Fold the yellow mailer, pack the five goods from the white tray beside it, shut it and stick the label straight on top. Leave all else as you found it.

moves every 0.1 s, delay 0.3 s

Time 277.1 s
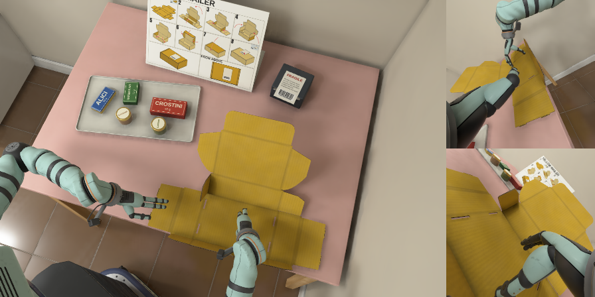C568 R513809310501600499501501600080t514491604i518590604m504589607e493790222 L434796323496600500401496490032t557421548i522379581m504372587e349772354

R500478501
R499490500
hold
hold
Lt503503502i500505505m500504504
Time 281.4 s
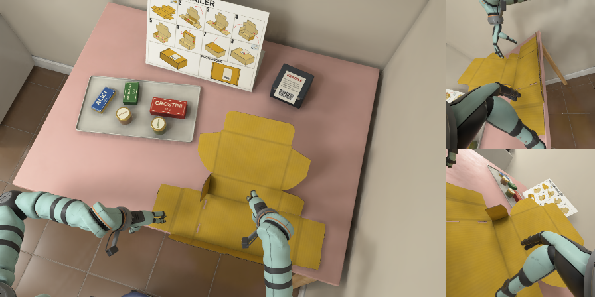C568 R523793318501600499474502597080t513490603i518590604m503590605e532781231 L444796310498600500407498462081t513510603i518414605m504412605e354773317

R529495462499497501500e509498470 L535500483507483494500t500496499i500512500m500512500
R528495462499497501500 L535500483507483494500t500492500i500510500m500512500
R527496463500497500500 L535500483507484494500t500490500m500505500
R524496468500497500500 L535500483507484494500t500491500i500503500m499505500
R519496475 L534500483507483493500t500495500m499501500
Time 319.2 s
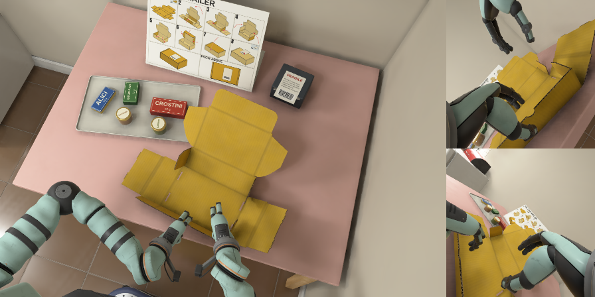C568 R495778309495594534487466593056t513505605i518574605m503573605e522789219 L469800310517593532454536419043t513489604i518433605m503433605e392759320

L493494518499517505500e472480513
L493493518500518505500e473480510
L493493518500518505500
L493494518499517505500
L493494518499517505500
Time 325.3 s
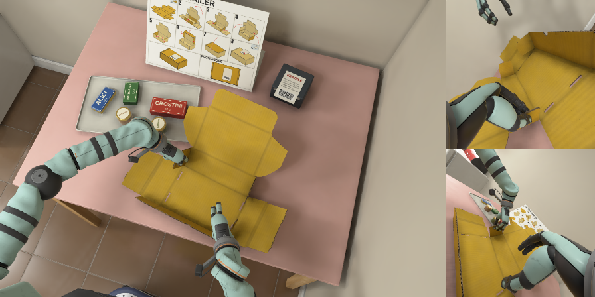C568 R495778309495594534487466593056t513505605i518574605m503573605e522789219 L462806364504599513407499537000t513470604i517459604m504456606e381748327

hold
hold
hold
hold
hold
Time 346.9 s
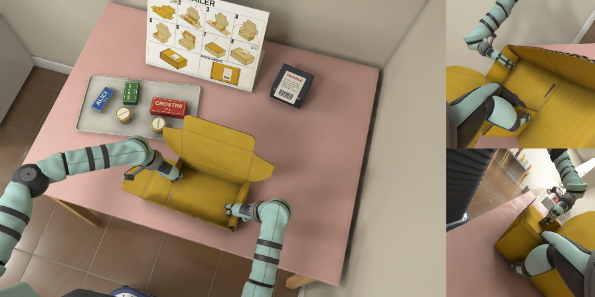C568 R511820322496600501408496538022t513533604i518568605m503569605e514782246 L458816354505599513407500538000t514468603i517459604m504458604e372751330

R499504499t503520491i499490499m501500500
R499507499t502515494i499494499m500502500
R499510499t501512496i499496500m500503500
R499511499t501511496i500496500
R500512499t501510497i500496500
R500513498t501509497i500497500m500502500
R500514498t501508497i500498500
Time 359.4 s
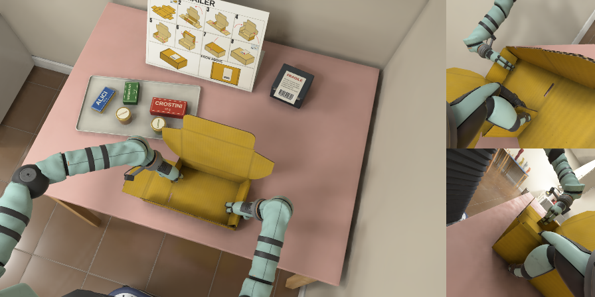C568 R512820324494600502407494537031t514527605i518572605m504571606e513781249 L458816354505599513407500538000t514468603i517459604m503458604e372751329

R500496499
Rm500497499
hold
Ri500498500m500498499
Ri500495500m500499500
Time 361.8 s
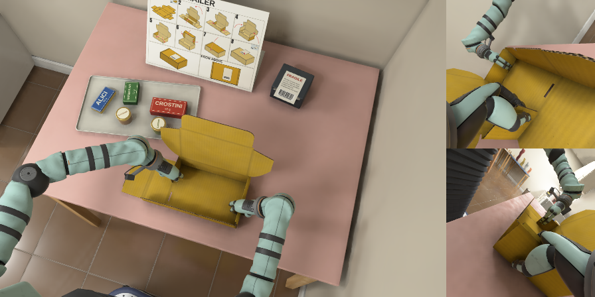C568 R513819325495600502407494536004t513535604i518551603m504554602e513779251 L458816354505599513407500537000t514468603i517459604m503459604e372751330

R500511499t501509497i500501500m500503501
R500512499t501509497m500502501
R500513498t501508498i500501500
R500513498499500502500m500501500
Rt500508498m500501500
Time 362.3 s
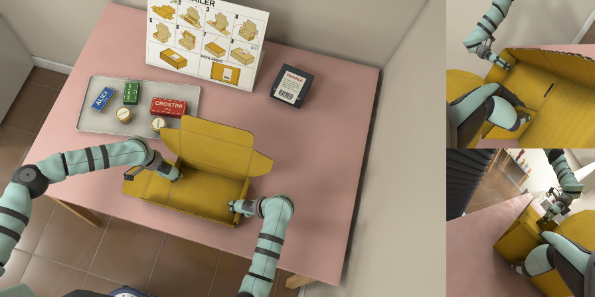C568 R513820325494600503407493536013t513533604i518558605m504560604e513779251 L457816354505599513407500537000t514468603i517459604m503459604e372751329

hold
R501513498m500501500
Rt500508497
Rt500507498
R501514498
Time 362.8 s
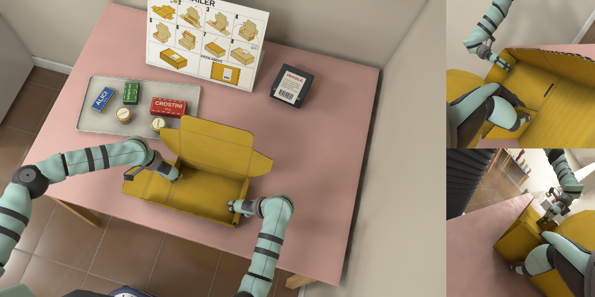C568 R512820326494600503407493536016t513531605i518559605m504561605e512779252 L457816354505599513407500537000t514468603i517459604m503459604e372751329

hold
hold
R501511497498499502500
R502508497498498501500i500501500
R502506498499497501500
R502503497499497501500
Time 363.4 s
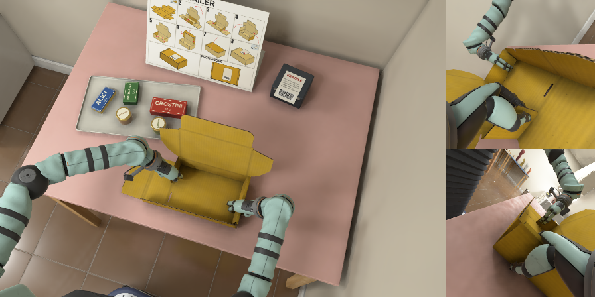C568 R512820326494600503407493536017t513531605i518559605m504562605e512779252 L457816354505599513407500537000t514468603i517459604m503459604e372751329

R502500497498498501500i500499500
R502499497498498501500
R501499497
Rt501506498
R500499498
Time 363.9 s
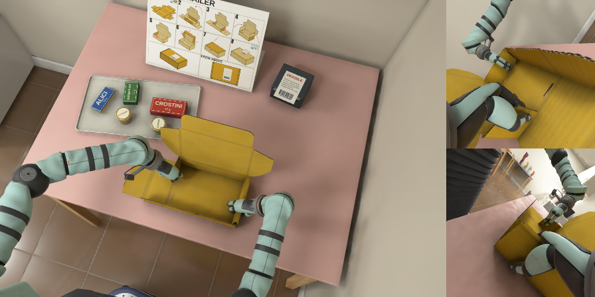C568 R513820325495600501405495531017t512532605i518561605m504562605e512777253 L458816354505599513407500537000t514468603i517459604m503459604e372751330

hold
hold
Rt502510497i500496500m500499500
Rt503520492i499489498m500495499
Rt505531483i499481494m500491497
R499499498t506535479i499481493m500490497
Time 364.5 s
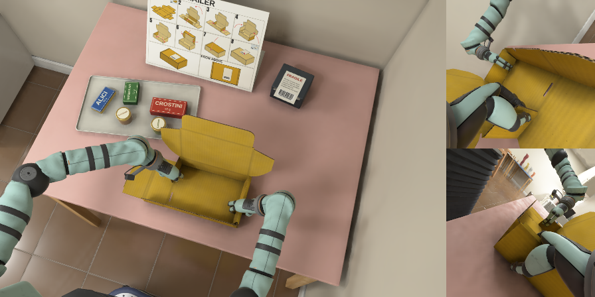C568 R513820325494600500405495531017t512532605i518561605m504562605e512777253 L458816354505599513407500538000t514468603i517459604m503459604e372751330

Rt506536479i500483494m500492498
Rt506535478m500495499
Ri500487495m500497499
R498499498501500503500i500489496
hold
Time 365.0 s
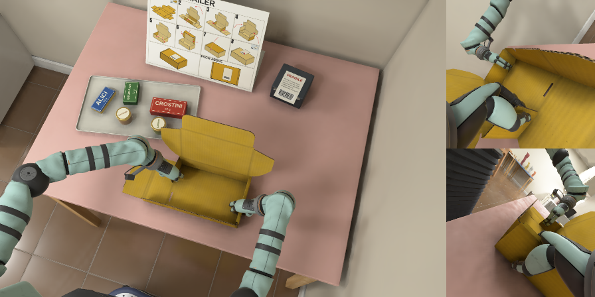C568 R514820325496600500405496531005t512535604i517552603m503554603e512777253 L458816354505599513407500538000t514468603i517459604m503459604e372750330

hold
R499500498m500497499
R499502498
R499505498
R499508498
R499510498t506534479
R499511498i499487494
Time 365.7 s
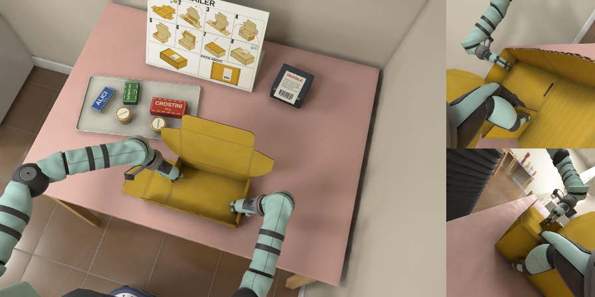C568 R513820325496600500405496531004t512536604i518551603m503553603e512777253 L458815354505599513407500537000t514468603i517459604m503459604e372750330

R499512498
R499512498
Rt505534479
R499513498
hold
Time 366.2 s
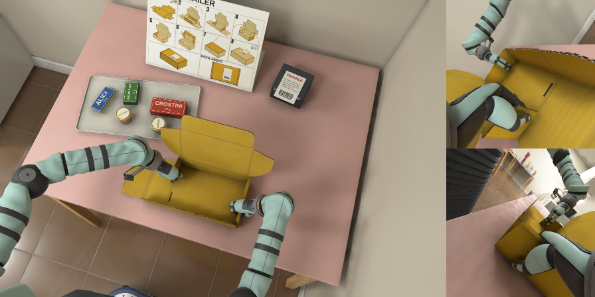C568 R513820325496600501405496531003t513535604i518551603m503552602e512776254 L457815354505599513407500538000t514468603i517459604m503459604e372751329

hold
Rt504530483i499491497m500499500
Rt503526486i499494498m500501500
Rt503524489i499496499m500502501
Rt503522490i499497499m500502501 Lt505470483m501513493
R499514498t502520491m500502501
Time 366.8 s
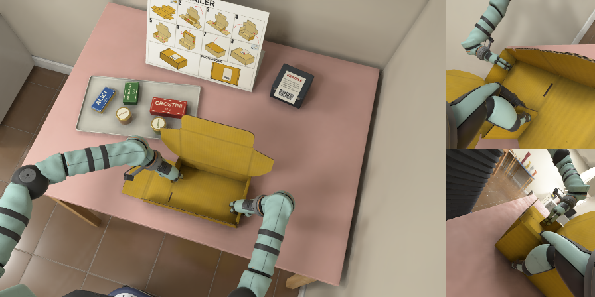C568 R513820325496600501405496530004t513535604i518551603m503552602e512776254 L457815354505599513407500538000t514468603i517459604m503459604e372751329

Rt502520491i500498499
Rt502519492i500499500
Rt502518492m500501500
Rt502518493
hold
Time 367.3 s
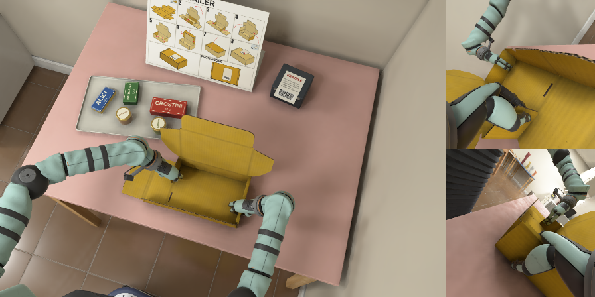C568 R513821325496600501405496530006t513534604i517551603m503555604e512776254 L457815354505599513407500537000t513468603i517459604m504459605e372751329

Rt502518493m500501500
Rt502518493i500499500
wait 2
R501500501500500500500
hold
R500502500t501516493
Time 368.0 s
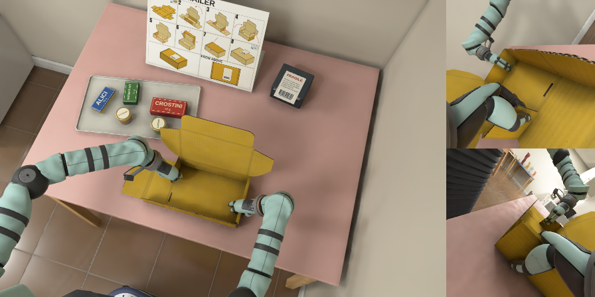C568 R513821325496600501405496530007t513534605i517551603m503557604e512776254 L457815354505599513407500537000t513468603i517459604m504459605e372751329

hold
hold
hold
R499498499500500500500
hold
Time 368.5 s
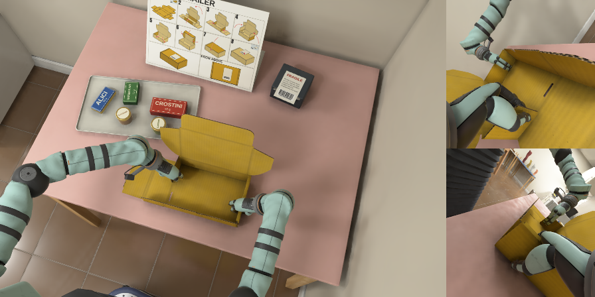C568 R514820326498600501405498530007t513535604i517553604m503557604e512776254 L458816354505599513407500537000t514468603i517459604m504459605e372751330

Rt502515494i500497499
R499499498t502516494i500495498m500499500
Rt501515495i500496499 Lt505472486i500518489m501511493
Rt501507498i500498500 Lt502487495i500509496m500505497
Rt500500499i500501500m500501500 Lt500501500i500499500m501500500
Rt500499499i500501500m500502500 Lm500499500
Rt500499499i500502500m500503500 Lt500501500i499498500m500498500
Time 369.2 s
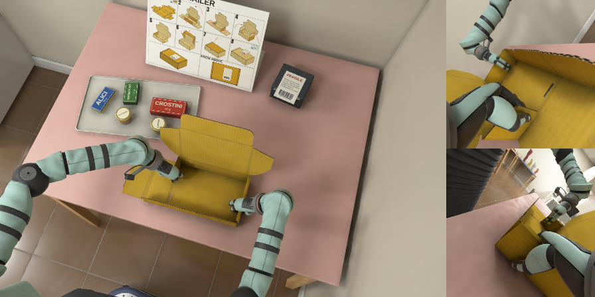C568 R514820326499600500405499530006t513536604i518553604m503556604e512776254 L458816354505599513407500537000t514468603i517459604m503459605e372750330

Rt500499499i500503500m500503500 Lt500501500i500498500m500498500
Rt500497500i500504500m500505500 Lt500503500i500496500m500496500
Rt500485500i500509501m500509501 Lt500510500i500489501m500487500
Rt500482500m500507501 Lt500513500i500484501m500486500
Rt500488500i500504501m500503501 Lt500509501i501487501m500486501
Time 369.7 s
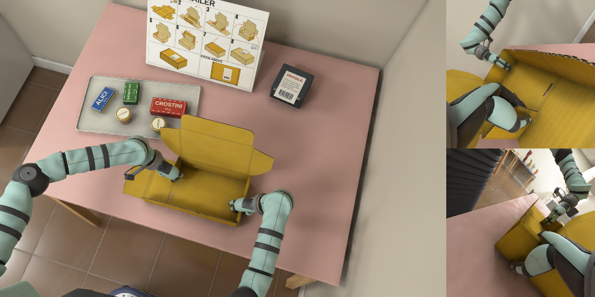C568 R514820326498600501405498530012t513532604i518555604m503559604e512776254 L458816354505599513407500537002t513471604i517456604m503456605e372751330

Rt500496500i500499500m500499501 Li501492500m500492500
Rm500497501 Lm500496500
Rm500496500
hold
Lt499500500
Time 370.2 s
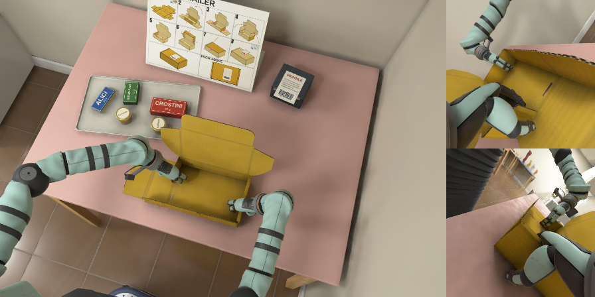C568 R514820326498600501405498530035t512516604i518563605m503566605e512776254 L458816354505599513407500537031t513483604i517440605m503440605e372751330

hold
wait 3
R499496497500500504500 L499491499
R499493495500500505500 L499481499
R499485496 L499475499
R499476497 L499473499
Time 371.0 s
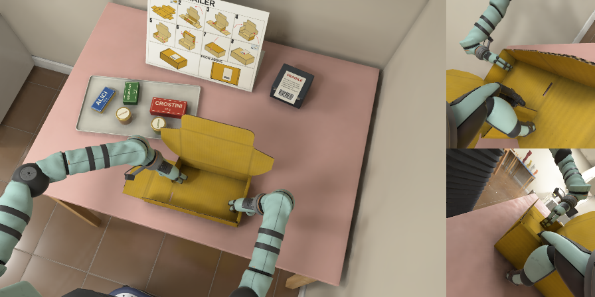C568 R514820326498600501405498530032t512517604i518562605m503562605e512776254 L458816354505599513407500537032t512483605i518439605m503438605e372751330

R499472498 L499474499
R499471499 L499474499
R500471499 L499482499
R500473499
R499481499 L499498499
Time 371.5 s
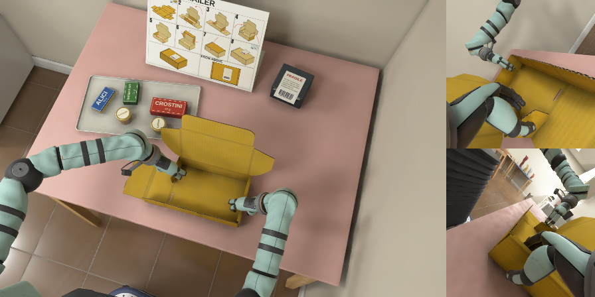C568 R514811325494600501405494530032t512517604i518562605m503562605e515775252 L458804354505599513407500537032t512483605i518439605m503438605e370744331

R499491499
hold
hold
hold
hold
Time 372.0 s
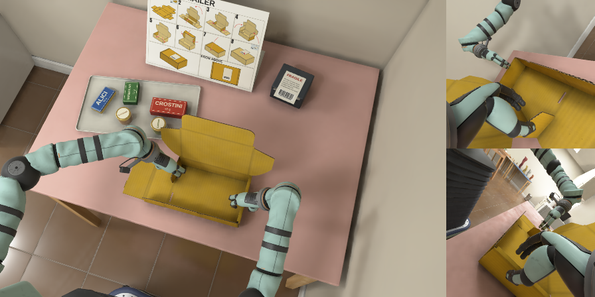C568 R514801325494600501405494530032t512517604i518562605m503562605e517770253 L458800354505599513407500537032t512483605i518439605m503438605e369741331

hold
R498498497
hold
R499498498
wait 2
R496492498500504500500t500501500 L498485498t500505500i500495500m500495500
R493486498500508500500t501510498i500494499m500497499 L496472495499499500500t500510500i500489500m500489500e497482501
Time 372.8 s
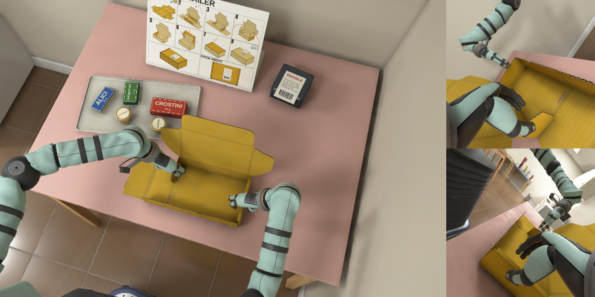C568 R514800325494600501405494530032t512517604i518562605m503562605e517771252 L458800354505599513407500537032t512483605i518439605m503438605e369741331

R490489497500512500500t500502500i500499500m500498500 L485472486498497502500t500515500i500485500m500485500
R486494496500516500500t501509498i500495499m500497499 L474478475496495504500t500517500i500483500m500483500
R484497496500518500500t502518494i500488497m500493498 L467483469494494505500t500518498i500486500m500483500
R484498497500518501500t500497501i500501501m500500501 L465487468494494505500i500490500m500487500
R485498498500518501500 L469490472494494504500i500493499
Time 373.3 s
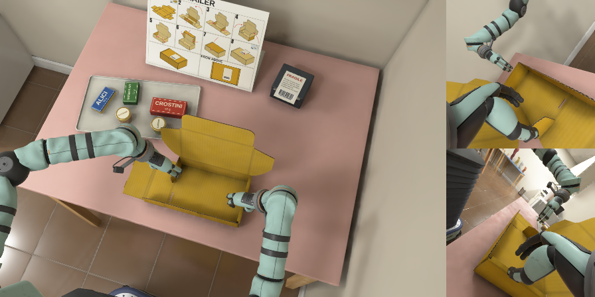C568 R511797324494600501410494544025t513522604i518559605m503560605e519772249 L454791350503599511406499534057t512495605i518426605m503426605e365734331

R486499498500518500500 L476493477495495503500e481486496
R486499497500518500500 L486496486497498502500
R485499497500517500500e496512491
R485499497501517500500e495511493 L499499499499500501500
R485498497500518500500e496509494
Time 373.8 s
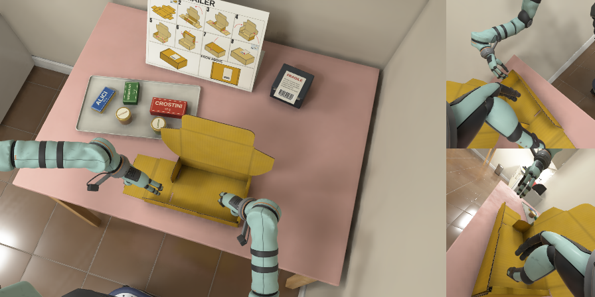C568 R503797323495600503431494572026t513521605i518559606m503559605e521780240 L438785336496600502403496525081t512510603i518411604m503410605e349723330

R485498497500518500500
R485498498500517500500
R486499497500517500500
R485499497500518500500
R485498497500518500500
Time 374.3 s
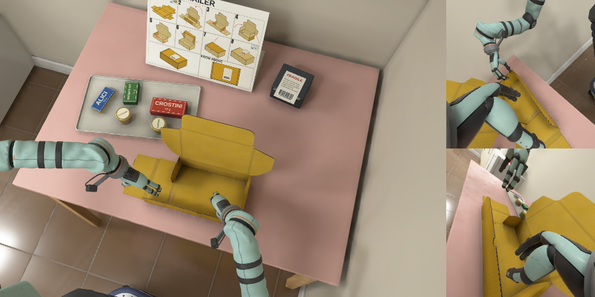C568 R495796322497600505459494591027t513520605i518559606m503560605e519785235 L438785335495600501403495525081t512510603i518411604m503410605e348722330

R485498497500518500500
R485498497500518499500
R485498498500517499500e488506509
R485498498500517500500e486507511
R486499497500518500500
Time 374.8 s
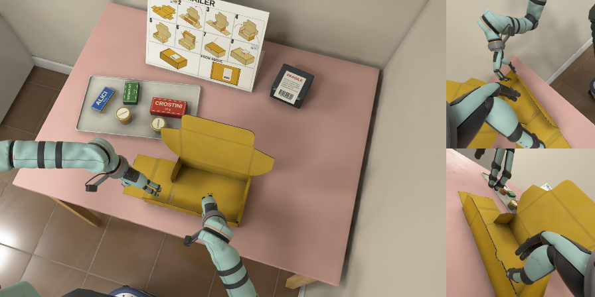C568 R487797321499600505492495600027t513520605i518559606m503560605e517787235 L438785335495600501403495525081t512510603i518411604m503410605e348722330

R487498497500517500500
R489497498500514500500
R493498499500508499500
hold
hold
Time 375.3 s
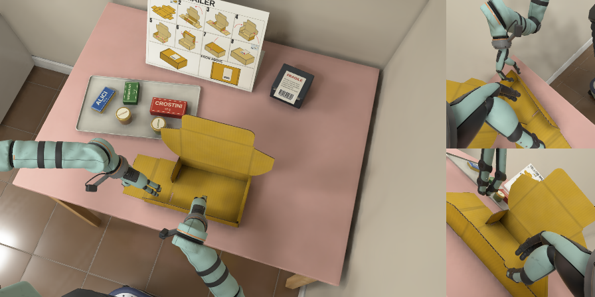C568 R480796320501600506524494597027t513520605i518559606m503560605e510791241 L438785335495600501403495525081t512510603i518411604m503410605e348722330

hold
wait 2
R500499498
hold
R500499499
hold
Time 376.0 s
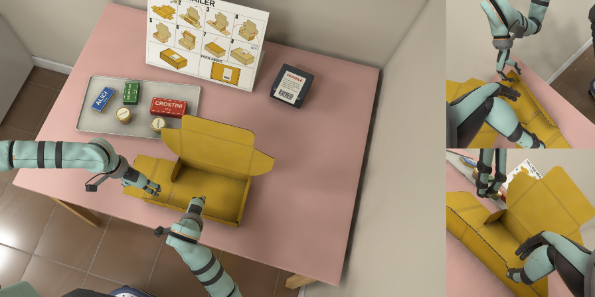C568 R479796320502600505528494596027t513520605i518559606m503560605e508791243 L438785335495600501403495525081t512510603i518411604m503410605e348722330

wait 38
R502509500
R503520501500499500500
R503523501
R502523501
R500524500
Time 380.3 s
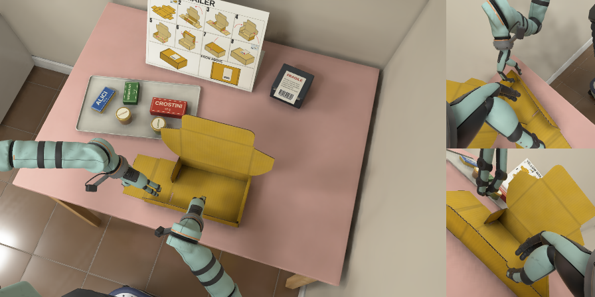C568 R479798320502600505528494596027t513520605i518559606m503560605e508792242 L437785335495600501403495525081t512510603i518411604m503410605e348722330

R500524500
R500524500
R500521500
R500512500 L500498499
hold
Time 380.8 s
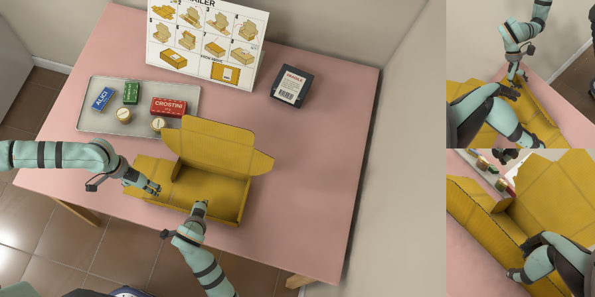C568 R480812321502600505528495596027t513520605i518559606m503560605e508796236 L438785335495600501403495525081t512510603i518411604m503410605e348722330

hold
hold
hold
hold
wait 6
Rt500503500i500497500m500498500
